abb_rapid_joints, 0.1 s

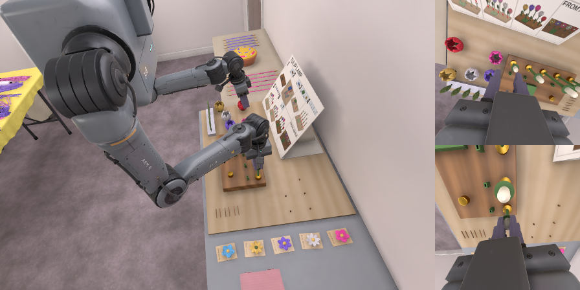R joints 1 0 -36 88 -2 -89 -58, 362 -13 124, 0 -1 -100, 99 11 0, 13. L joints -17 1 0 118 17 -91 -12, 363 280 210, 17 2 -98, 9 -100 0, 30. Torso joints 647. Base. Camera 258 -642 928, -4 69 -72, 99 -8 -13
T_ROB_R: MoveAbsJ [1.3,-0.3,-36.3,87.6,-1.6,-89.0,-58.2], vmax, fine, tool0;
T_ROB_R: g_MoveTo 12.5;
T_ROB_L: MoveAbsJ [-17.2,1.3,0.5,118.3,17.0,-91.2,-11.6], vmax, fine, tool0;
T_ROB_L: g_MoveTo 29.9;
Set_torso [647.3];
Set_base [0.0,0.0,0.0];

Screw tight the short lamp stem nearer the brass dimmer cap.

T_ROB_R: MoveAbsJ [1.1,-1.3,-37.7,87.1,11.0,-89.0,-41.3], vmax, fine, tool0;
T_ROB_R: g_MoveTo 0.0;
Set_base [0.0,-0.1,0.0];
